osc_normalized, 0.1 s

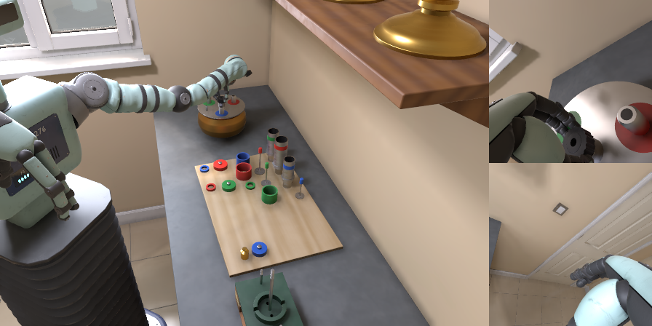R 497 -261 632, 0 0 -100, 100 0 0, 81, tips 13 -10 103, 18 89 104, 3 90 105. L 159 805 149, -1 0 -100, 95 -30 -1, 27, tips 13 -20 104, 20 -59 105, 5 -60 105. Base. Camera 841 -446 920, -33 71 -62, 91 42 0

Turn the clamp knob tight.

[0.002, 0.000, -0.001, 0.000, 0.000, 0.000, -1.00, 0.000, 0.000, 0.000, 0.000, 0.000, 0.000, 0.000, 0.000, 0.000, 0.005, -0.003, -0.001, 0.003, -0.010, -0.279, 0.70, 0.000, 0.000, 0.000, 0.000, 0.000, 0.000, 0.000, 0.000, 0.000, 0.000, 0.000, 0.000]
